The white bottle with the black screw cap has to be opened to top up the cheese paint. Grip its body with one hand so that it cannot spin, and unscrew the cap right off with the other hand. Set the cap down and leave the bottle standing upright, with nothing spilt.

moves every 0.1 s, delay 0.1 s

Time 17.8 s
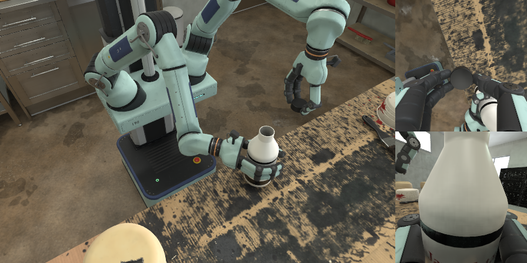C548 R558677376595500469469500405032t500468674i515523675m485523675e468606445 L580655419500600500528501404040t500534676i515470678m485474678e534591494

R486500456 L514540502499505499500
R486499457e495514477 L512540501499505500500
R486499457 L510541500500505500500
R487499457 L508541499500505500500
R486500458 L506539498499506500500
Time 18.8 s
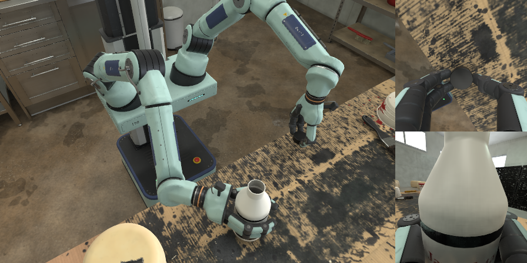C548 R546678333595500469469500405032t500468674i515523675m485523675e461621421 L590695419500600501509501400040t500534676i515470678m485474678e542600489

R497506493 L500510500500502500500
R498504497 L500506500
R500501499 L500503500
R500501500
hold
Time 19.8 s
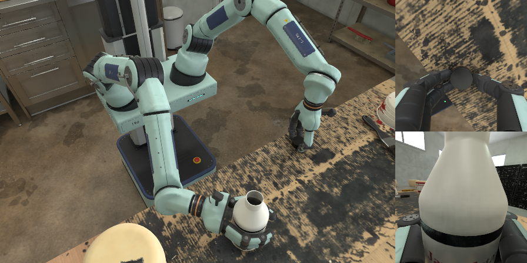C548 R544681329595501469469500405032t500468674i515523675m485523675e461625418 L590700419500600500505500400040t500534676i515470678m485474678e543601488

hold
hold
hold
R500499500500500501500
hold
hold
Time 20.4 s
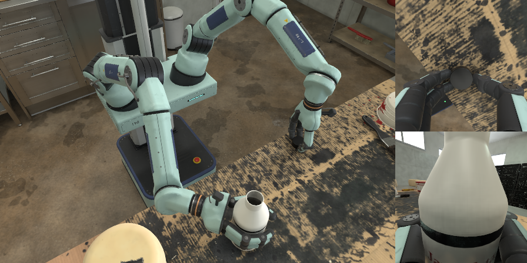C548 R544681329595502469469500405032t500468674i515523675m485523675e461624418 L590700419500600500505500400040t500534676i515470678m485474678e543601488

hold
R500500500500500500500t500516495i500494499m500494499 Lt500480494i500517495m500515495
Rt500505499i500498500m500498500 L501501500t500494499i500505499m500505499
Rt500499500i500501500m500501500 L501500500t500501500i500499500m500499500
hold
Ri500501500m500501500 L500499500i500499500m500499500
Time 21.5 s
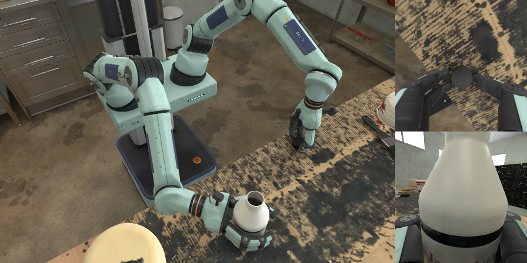C548 R544681329595502469469500405049t500461675i515532676m485532676e460625418 L590698419500600500505500400054t500541676i515463678m485466678e543601488

Rm500517501 L497479504
Rt500489501i500512501m500511501 L496475507t500502500m500495500
Rt500491500i500508500m500508500 L494473509t500499500
R499500500t500490500i500509500m500509500 L494473511
R495500502500500499500t500489500i500510500m500511500 L492474512
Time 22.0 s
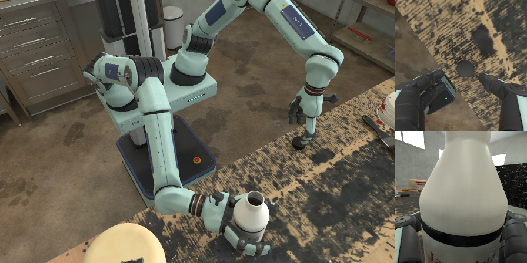C548 R544681329595502469469500405093t500440677i515556678m485555678e461624418 L588686422500600499505499400074t500550677i515453678m485453678e540596493

R489501504t500488500i500511500m500511500 L492475513
R479500507499500499500t500493500i500508500m500508500 L492478513
R470499510t500497500 L493481512
R462498513t500501500 L495487509
R457496514 L496492506
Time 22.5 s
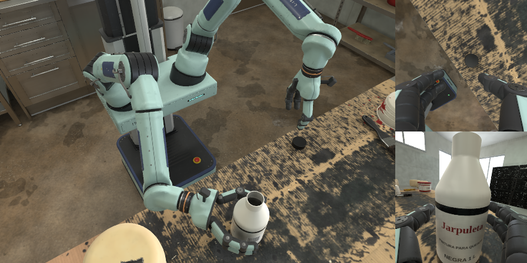C548 R534681332595500468468499405117t500429677i515568678m485568678e457621418 L584675428500600499505499400073t500549677i515453678m485453678e537589501

R455494515e479480501
R455492515e478480501
R457490514e476480501
R460490513e475482501
R469492510
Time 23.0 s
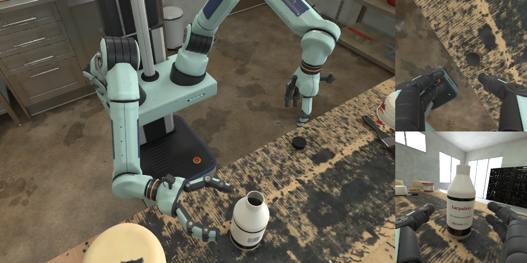C548 R511677340595500468468499405116t500430677i515568678m485568678e446609419 L584674429500600500505500400073t500549677i515453678m485453678e536587503

R480494506
R491497503
hold
hold
hold
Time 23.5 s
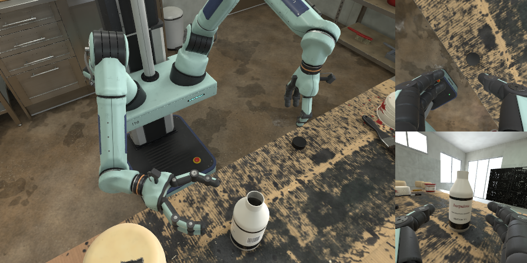C548 R504675342595500469469499405116t500430677i515568678m485568678e439605419 L584674429500600500505500400073t500549677i515453678m485453678e536588503

hold
hold
hold
hold
hold
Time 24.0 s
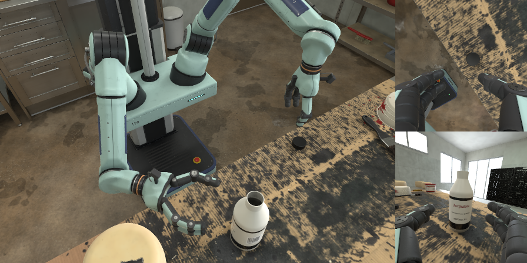C548 R504675342595500469469499405116t500430677i515568678m485568678e439605419 L584674429500600500505500400073t500549677i515453678m485453678e536588503

hold
hold
hold
hold
hold
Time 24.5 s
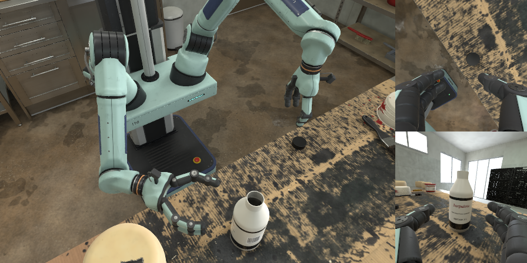C548 R504675342595500469469499405116t500430677i515568678m485568678e439605419 L584674429500600500505500400073t500549677i515453678m485453678e536588503

done
